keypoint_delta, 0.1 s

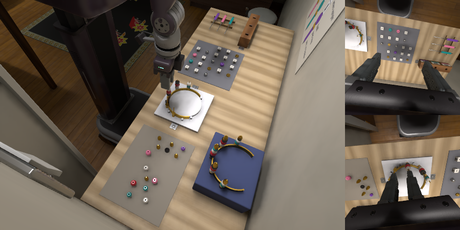R -4 505 450, 0 100 0, 34 0 94, 23. L 157 337 707, -1 100 0, 45 1 90, 94. Base. Camera 1398, 2 84 54, 100 -3 0

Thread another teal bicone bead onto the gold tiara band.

R491505464492499502503500497 L500500500500500499500500499 B500500500
